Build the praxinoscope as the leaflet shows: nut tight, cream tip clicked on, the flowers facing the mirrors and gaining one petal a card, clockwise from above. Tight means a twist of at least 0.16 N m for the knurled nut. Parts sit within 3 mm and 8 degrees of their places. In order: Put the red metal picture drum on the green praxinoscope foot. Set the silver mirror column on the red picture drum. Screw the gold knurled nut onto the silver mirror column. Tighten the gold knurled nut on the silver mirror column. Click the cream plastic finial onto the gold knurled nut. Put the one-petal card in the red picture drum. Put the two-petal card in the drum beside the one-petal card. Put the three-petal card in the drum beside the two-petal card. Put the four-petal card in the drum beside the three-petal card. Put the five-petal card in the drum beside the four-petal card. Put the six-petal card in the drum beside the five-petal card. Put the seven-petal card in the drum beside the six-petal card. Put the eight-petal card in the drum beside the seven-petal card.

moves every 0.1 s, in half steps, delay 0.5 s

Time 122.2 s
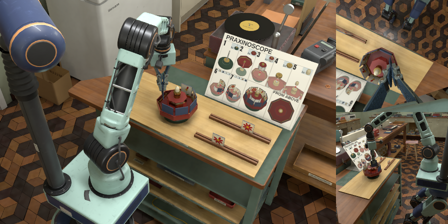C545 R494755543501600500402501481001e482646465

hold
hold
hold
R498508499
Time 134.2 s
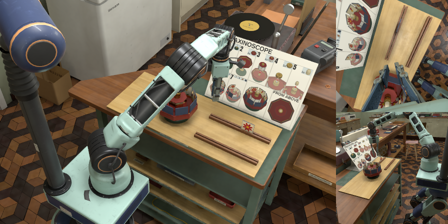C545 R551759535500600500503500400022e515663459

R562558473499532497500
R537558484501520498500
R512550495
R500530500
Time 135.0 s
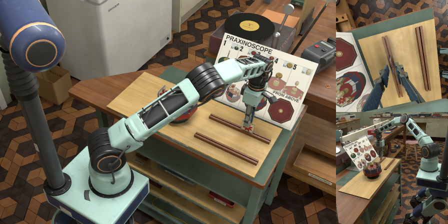C545 R584782521499600500448499415022e529680460

R500500500500500500478
hold
hold
hold
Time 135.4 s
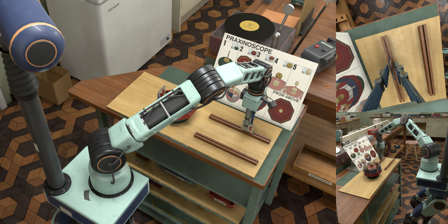C545 R584786521500600500447500415022e530682461

hold
hold
hold
hold
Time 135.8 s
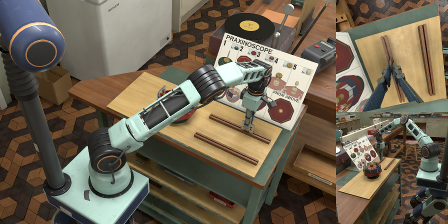C545 R584786521500600500447500415003e530682461

R497472501
R493444505500498500500
R473424514498492499500e480466495
R451422529499486502500
R433430540499480502500
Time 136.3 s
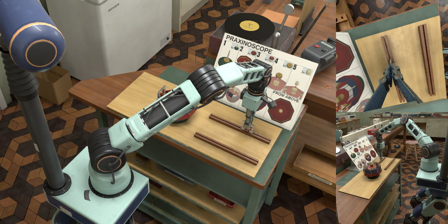C545 R584786521500600500447500415001e530682461

R424444546500478500500
R417454551500476500500
R411460553499474502500
R411466553499474502500
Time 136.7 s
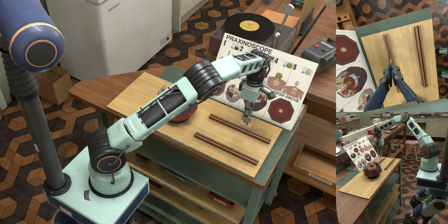C545 R580774524501600500451500413001e527677460

R411472553499474502500
R408476555501472503500
R408478555502472501500
R410482554500474500500
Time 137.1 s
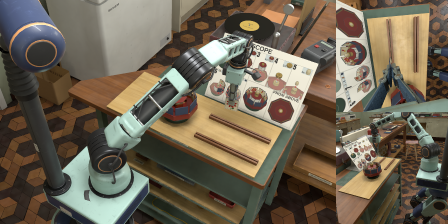C545 R563762534501600500466500406001e519668461

R408486555500474500500
R408492555499474502500
R408496555501472503500e484508535
R410504554502472501500e488512537
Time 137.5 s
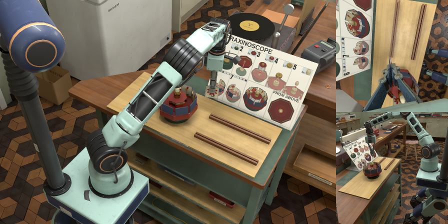C545 R544756545500600500486500401001e512663466

R414514552500474500500
R435532541500482500500
R460552525502490501500
R485556510502494501500
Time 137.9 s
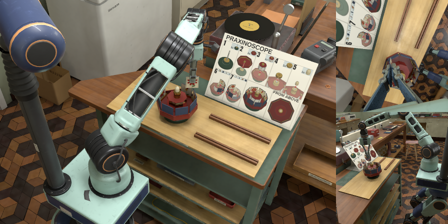C545 R524753557500600499506499400001e506662472

R496548502
R500530500
R500514500
hold
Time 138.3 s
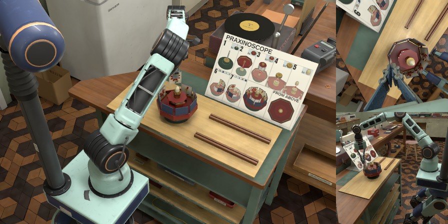C545 R508758566501600499523499403001e503665481

R500500500
hold
hold
hold
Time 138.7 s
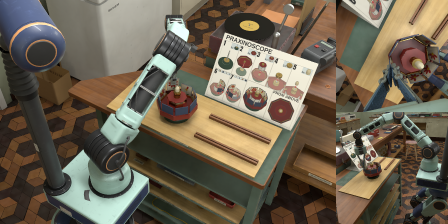C545 R506767567500600500524500403001e505668484

R500508500
R501518503
R500518504
R500514504
R499512502
R499514502
R500514500
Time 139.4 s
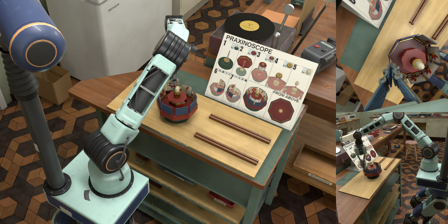C545 R506767567500600500524500403001e505669484

R500512500
R501508498
hold
hold
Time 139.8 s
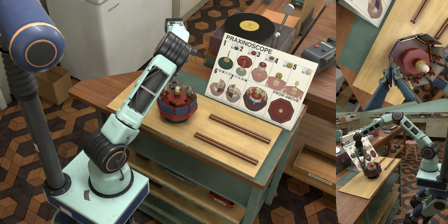C545 R506771568500600500524500403001e505670485

R500500500
hold
hold
R500500500500500500510
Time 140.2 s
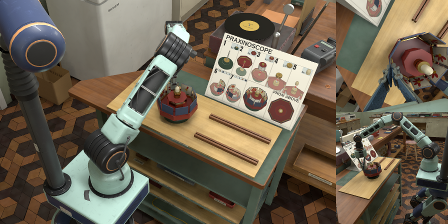C545 R506773568500600500524500403001e506671486

hold
hold
hold
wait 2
R500478500
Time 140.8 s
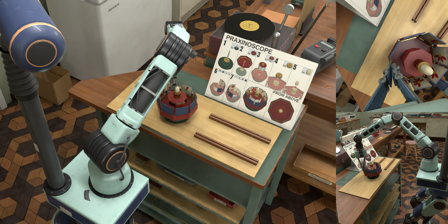C545 R506774568500600500524500403006e506671486

R500454500500500500540
R496430495500500500540
R492418491500500500540
R486410480500500500540
R482412471498500499539
R476416463e479458457
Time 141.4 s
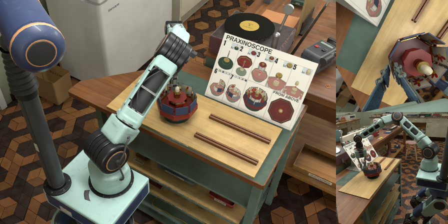C545 R506773568500600500524500403016e505670485

R470420460
R469426454
R465432452499500502500
R469448454
